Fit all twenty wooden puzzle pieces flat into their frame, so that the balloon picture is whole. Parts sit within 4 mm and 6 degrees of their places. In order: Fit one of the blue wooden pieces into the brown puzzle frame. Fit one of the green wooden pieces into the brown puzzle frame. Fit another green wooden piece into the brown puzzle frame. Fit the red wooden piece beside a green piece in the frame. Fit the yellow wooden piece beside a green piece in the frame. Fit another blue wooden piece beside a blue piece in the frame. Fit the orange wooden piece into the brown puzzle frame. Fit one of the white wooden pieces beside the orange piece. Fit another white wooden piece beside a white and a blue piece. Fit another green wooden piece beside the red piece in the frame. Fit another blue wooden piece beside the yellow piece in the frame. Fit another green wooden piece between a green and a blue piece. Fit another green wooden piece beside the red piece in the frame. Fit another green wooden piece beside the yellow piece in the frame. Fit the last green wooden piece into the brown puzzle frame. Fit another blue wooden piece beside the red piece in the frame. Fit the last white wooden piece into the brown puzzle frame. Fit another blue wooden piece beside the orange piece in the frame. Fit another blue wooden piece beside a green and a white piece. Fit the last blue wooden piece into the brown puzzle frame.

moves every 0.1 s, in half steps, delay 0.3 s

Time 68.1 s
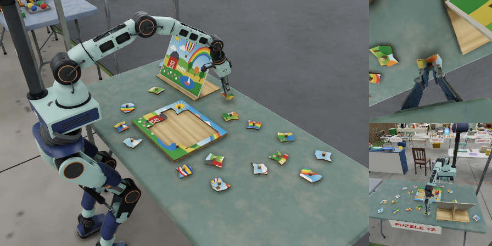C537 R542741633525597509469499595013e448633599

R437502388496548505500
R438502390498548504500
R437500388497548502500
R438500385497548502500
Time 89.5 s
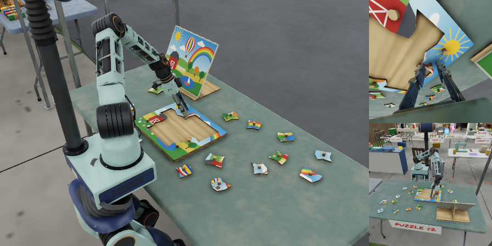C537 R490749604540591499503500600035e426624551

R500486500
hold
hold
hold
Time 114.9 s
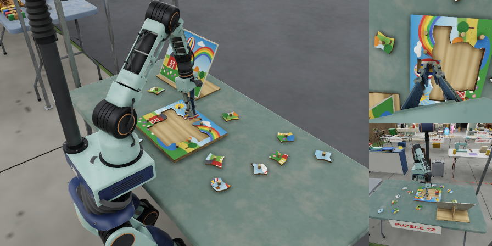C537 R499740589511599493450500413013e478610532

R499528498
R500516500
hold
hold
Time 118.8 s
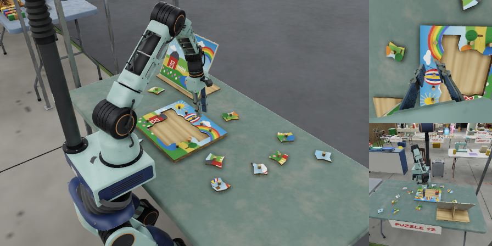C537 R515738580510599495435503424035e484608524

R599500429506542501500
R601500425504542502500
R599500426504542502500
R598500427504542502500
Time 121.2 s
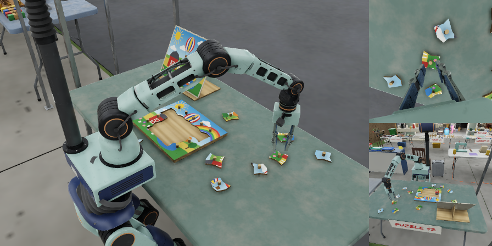C537 R588745524500600500403500523035e517631497

R500518500
hold
hold
R500500500500500500466
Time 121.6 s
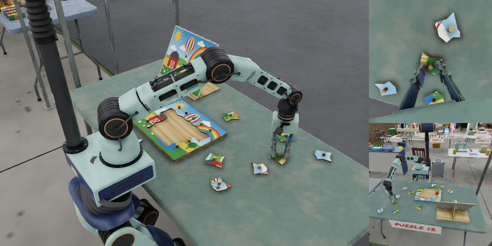C537 R588753524499600500403499523035e519636497

hold
hold
hold
hold
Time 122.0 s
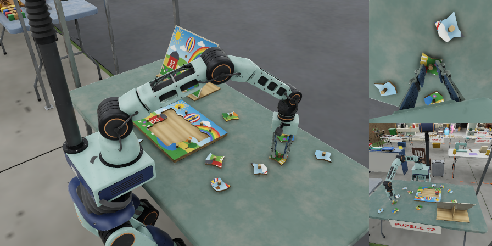C537 R588753524500600500403500523024e519636498

hold
hold
hold
R500484500
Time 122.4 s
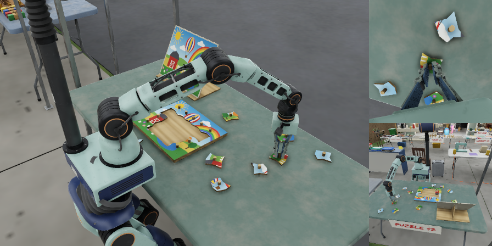C537 R588753524500600500403500523012e519636498

R496466501499498498500
R476448507500488500500
R451444517500480500500
R423454529500472500500
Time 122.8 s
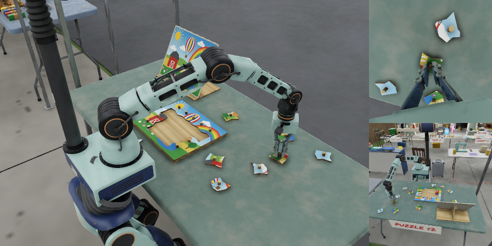C537 R588749524500600500403500523012e518633497

R397474540498468501500
R384490544498466501500
R382496544500466503500
R383500542500466503500
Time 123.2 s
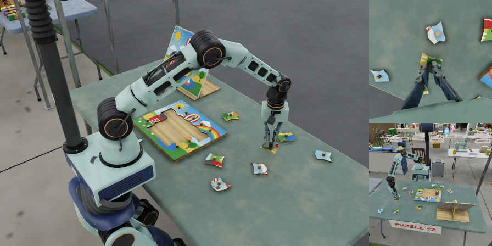C537 R572740530501600500400501503012e509618498

R381502546500464503500
R381500546500464503500
R382500544500466503500
R380500545498466501500
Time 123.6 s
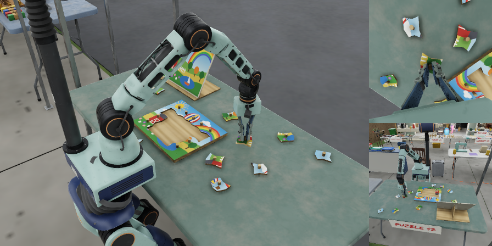C537 R547740541501600500403501477012e499607501

R381500546500466500500
R381500546501466502500
R382500544500466503500
R383500542498466501500
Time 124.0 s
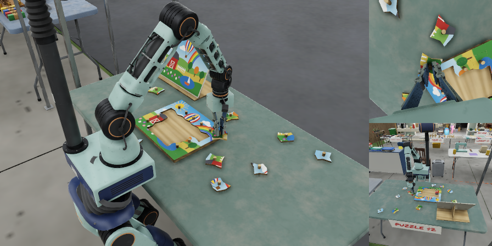C537 R521740551501600500412501453012e488601507

R382500544501466502500
R378500546501464502500
R381500546500466500500
R383500545500466500500
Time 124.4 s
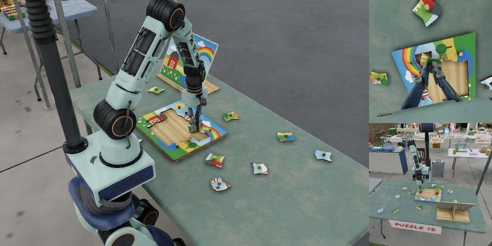C537 R496740561500600500427500432012e479598513

R386500543500466503500
R399500537500470503500
R415502532501476502500
R440508522501482502500
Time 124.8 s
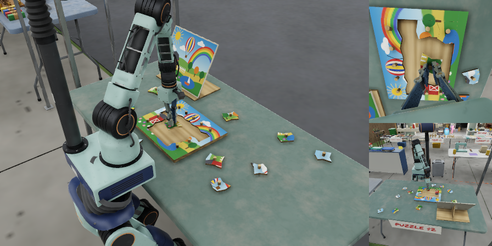C537 R470740571500600500447500415012e469597521

R463516514501488502500
R483526507
R497532502
R500526500500500500500
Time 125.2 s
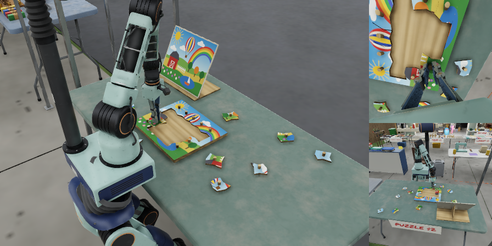C537 R456742576500600500460500408012e465599527

R500516500
R502506499
R502502499
R500500500
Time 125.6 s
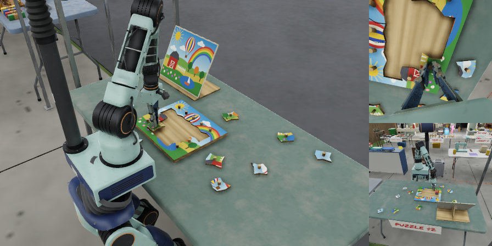C537 R456747577500600500460500408012e465602531

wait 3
R500502500
R500504500
R500506500
R500508500
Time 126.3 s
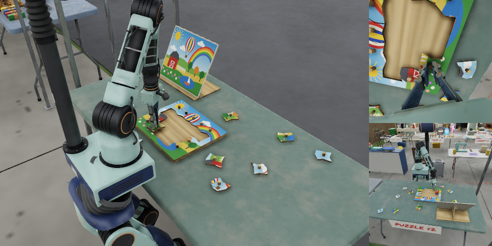C537 R456748576500600500460500408012e465603531

R498508501
R497508502
R497506502
R498506501
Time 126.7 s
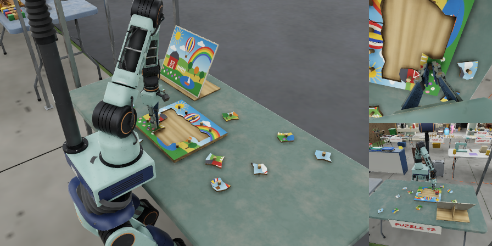C537 R456749577500600500460500408012e465604532

R498506501
hold
hold
R500500500
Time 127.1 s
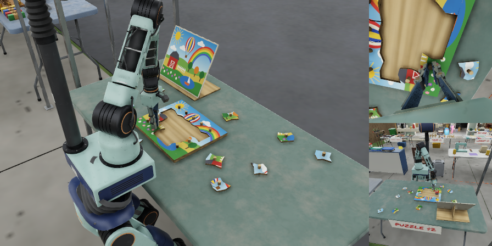C537 R455751577500600500460500408012e464604533

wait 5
R498500501500500500522
hold
hold
hold
hold
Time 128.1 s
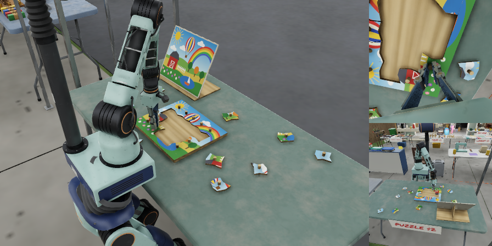C537 R455751577500600500460500408016e464605534

hold
R502494499
R502480499
R493462500
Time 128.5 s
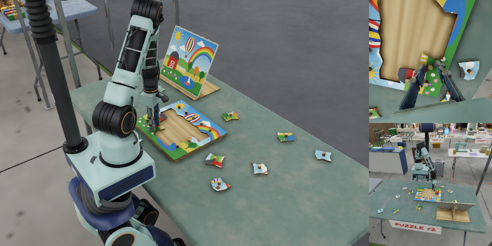C537 R455751577500600500460500408035e464605534

R475448503
R449448507
R416464512
R394482516500500500500
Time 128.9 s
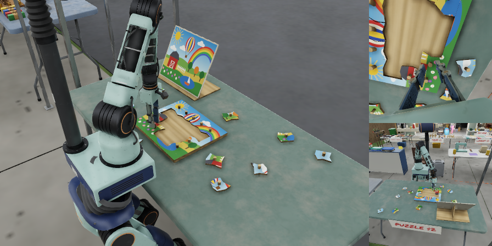C537 R453743577500600500460500408035e463600529

R383492518
R389498516
R404500513
R428500512
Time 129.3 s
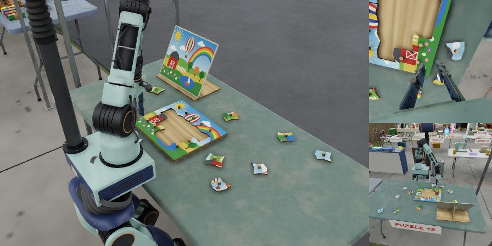C537 R432738581500600500460500408035e452598530

R450500508
R469500505
R487500502
R496500501
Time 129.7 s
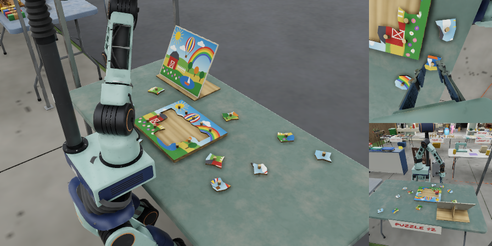C537 R416738583501600500460500408035e444600534

hold
hold
hold
R503518500
R503538500
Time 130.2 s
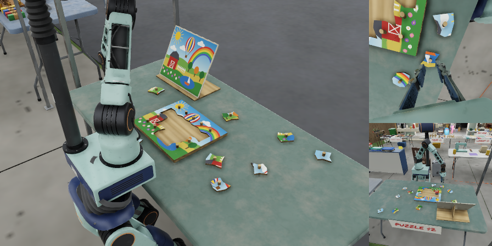C537 R414738584500600500460500408035e443601535

R500554500
R500556500
R500548500
R501536502
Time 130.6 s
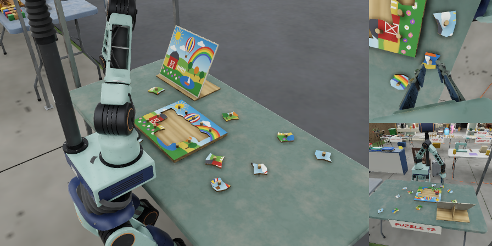C537 R414745584500600500460500408035e442604539

R500518500
hold
hold
R500500500500500500466
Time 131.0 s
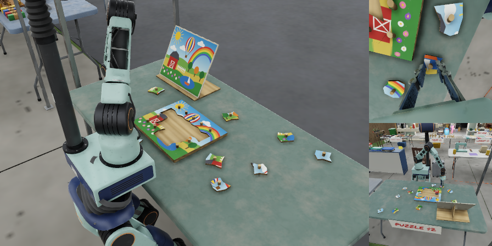C537 R414753584500600500460500408035e440609544

R500500500
hold
hold
hold
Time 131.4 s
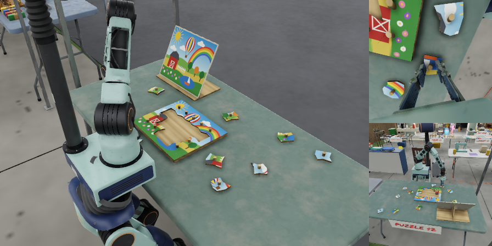C537 R414753584500600500460500408022e440609544

hold
hold
hold
R500486500500502500500
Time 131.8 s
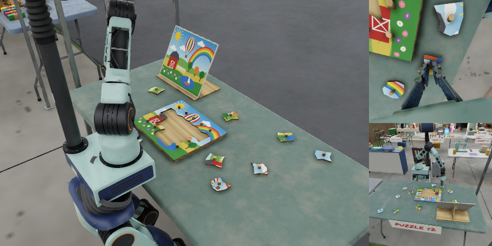C537 R414753583500600500460500408012e440609544

R503470498500506500500
R516456491500522500500
R533448484500540500500
R563454468500556500500
R587468457498568501500
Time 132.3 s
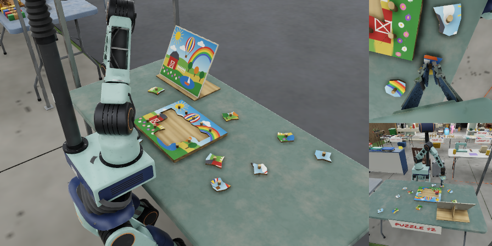C537 R415749583500600500457500410012e441605539

R602486451498576501500
R608496449498578501500
R607500447500576500500
R609500446499578498500
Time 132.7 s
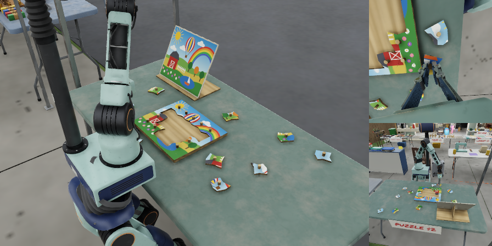C537 R430740576500600501422500438012e447596528

R607500447499576498500
R602502451499572498500
R590502454497564500500
R576502462499554498500
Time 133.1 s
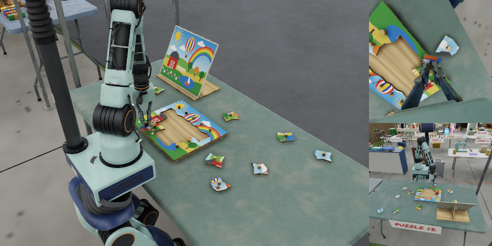C537 R453740564499600501400500492012e453592521

R552506473499540498500
R531514485500528500500
R515528494
R504534499
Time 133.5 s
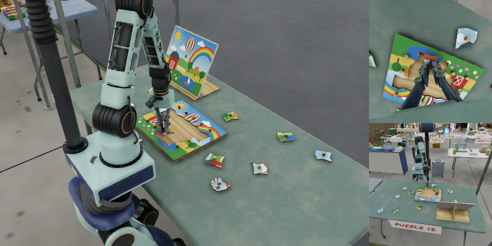C537 R471740554500600500407500536012e459591517

R500526500499500498500
R498516501
hold
R500502500
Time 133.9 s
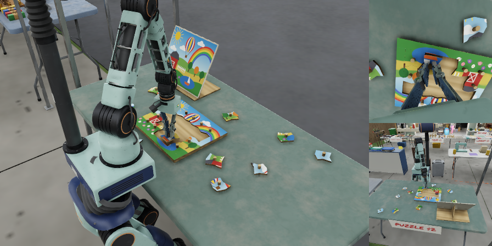C537 R474746553500600500410500545012e461595522

hold
hold
hold
hold
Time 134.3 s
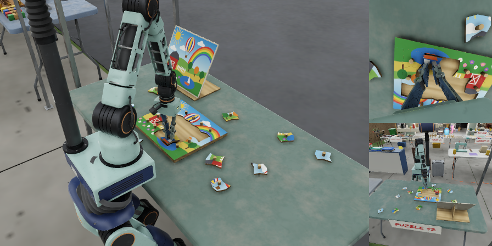C537 R474747553500600500411500545012e461596523

R497502500
R497506500
R499508498
R499508498
R500508497
R500508497
R500506497
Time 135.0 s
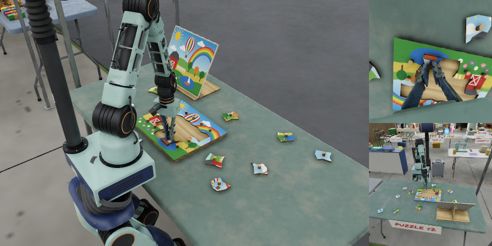C537 R474749553500600500410500545012e462596524

R499504498
R500502500
hold
hold
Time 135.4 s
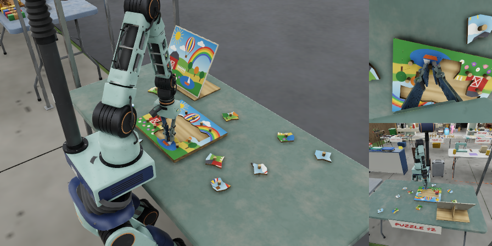C537 R474750552500600500410500545012e462597525

R500500500500500500522
hold
hold
hold
